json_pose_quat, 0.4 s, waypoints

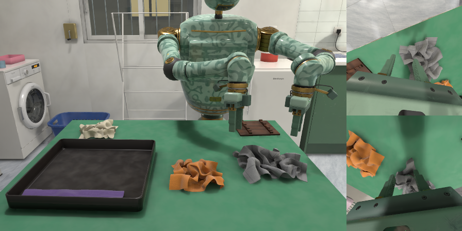R 593 34 112, 20 0 -98, -85 51 -17, 49. L 603 235 110, 5 -2 -100, 86 -50 5, 46. Base. Camera 1457 -118 479, -93 -7 -36, -7 100 -1
{"right": {"position": [0.593, 0.034, 0.112], "rotation": [0.087, -0.494, 0.863, -0.049], "gripper": 0.049}, "left": {"position": [0.603, 0.235, 0.110], "rotation": [0.021, 0.867, 0.498, 0.017], "gripper": 0.046}, "base": [0.000, 0.000, 0.000]}

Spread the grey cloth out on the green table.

{"right": {"position": [0.594, 0.046, 0.079], "rotation": [0.113, -0.276, 0.954, -0.035], "gripper": 0.052}, "left": {"position": [0.602, 0.233, 0.073], "rotation": [0.001, 0.961, 0.277, 0.000]}}
